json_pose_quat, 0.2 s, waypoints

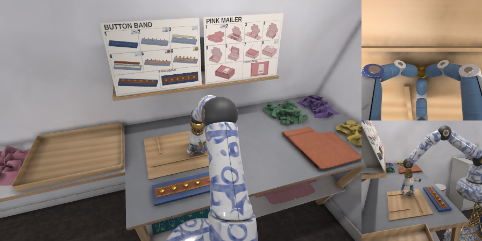R 583 -105 14, -1 0 -100, 51 86 0, 15, tips 0 -16 133, 14 8 133, -13 7 133. Base. Head -15 41. Camera 21 130 769, 73 -19 -66, -26 -97 0
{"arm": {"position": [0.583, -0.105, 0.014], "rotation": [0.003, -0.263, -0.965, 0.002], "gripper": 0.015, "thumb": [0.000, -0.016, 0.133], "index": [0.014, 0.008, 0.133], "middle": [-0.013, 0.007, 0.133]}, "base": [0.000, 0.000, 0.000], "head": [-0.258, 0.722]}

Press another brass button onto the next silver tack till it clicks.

{"arm": {"position": [0.583, -0.104, 0.018], "gripper": 0.000, "thumb": [0.000, -0.014, 0.131], "index": [0.009, 0.005, 0.130], "middle": [-0.010, 0.006, 0.131]}}
